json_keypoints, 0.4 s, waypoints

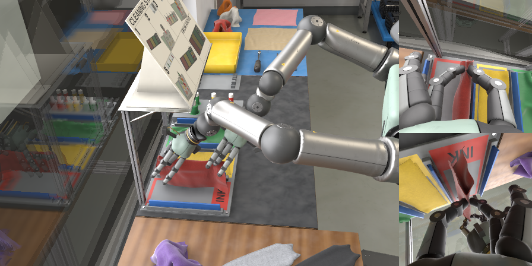R 635 129 133, 52 36 -78, -17 93 32, 0, tips 0 -3 143, 23 85 142, 0 14 147, -23 88 141. L 813 168 134, 71 4 -70, 19 -97 14, 1, tips 0 11 144, 23 -86 141, 0 -7 145, -23 -87 141. Base. Camera 257 1257 1097, 29 -76 -58, -95 -31 -7
{"right": {"points": [573.3, 85.8, 226.6, 636.8, 119.2, 129.9, 633.5, 137.8, 136.2], "thumb": [0.0, -2.8, 143.3], "index": [23.0, 84.6, 141.7], "middle": [0.0, 14.1, 147.0], "ring": [-23.0, 87.5, 140.9]}, "left": {"points": [727.6, 162.8, 218.5, 814.7, 157.8, 135.5, 810.7, 178.1, 132.7], "thumb": [0.0, 11.3, 144.0], "index": [23.0, -85.8, 141.4], "middle": [0.0, -7.2, 145.1], "ring": [-23.0, -86.7, 140.9]}, "base": [0.0, 0.0, 0.000]}

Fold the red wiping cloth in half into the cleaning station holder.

{"right": {"points": [578.8, 68.5, 239.5, 641.6, 101.3, 142.2, 638.2, 120.0, 148.3], "thumb": [0.0, -0.9, 142.6], "index": [23.0, 85.0, 141.6], "middle": [0.0, 6.5, 144.0], "ring": [-23.0, 92.3, 137.2]}, "left": {"points": [726.5, 151.5, 234.6, 817.8, 141.2, 156.8, 814.1, 160.3, 152.5], "thumb": [0.0, 9.3, 143.3], "index": [23.0, -85.2, 141.4], "middle": [0.0, -3.9, 143.8], "ring": [-23.0, -86.3, 140.2]}, "base": [0.1, 0.1, 0.000]}
